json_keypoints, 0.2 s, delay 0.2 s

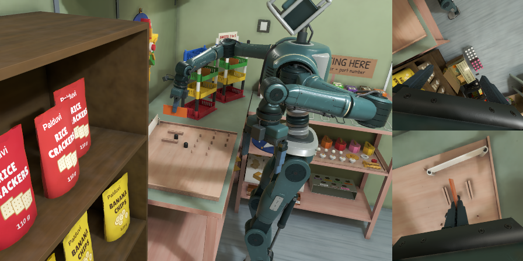R 549 -40 980, 16 0 -99, -4 -100 0, 2. L 121 558 1113, 1 0 -100, -79 61 -1, 110. Base. Camera 143 1417 1580, 18 -89 -42, -97 -23 7
{"right": {"points": [529.9, -39.8, 1098.6, 549.5, -29.4, 980.2, 548.5, -51.4, 980.1]}, "left": {"points": [119.6, 558.9, 1233.3, 68.9, 597.9, 1112.8, 172.3, 519.1, 1113.9]}, "base": [0.0, 0.0, 0.000]}

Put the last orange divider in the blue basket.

{"right": {"points": [526.5, -95.8, 1189.5, 545.8, -88.2, 1070.8, 543.8, -108.5, 1071.0]}, "left": {"points": [119.6, 558.9, 1233.4, 68.9, 597.9, 1112.9, 172.2, 519.0, 1114.0]}, "base": [0.0, 0.2, 0.000]}
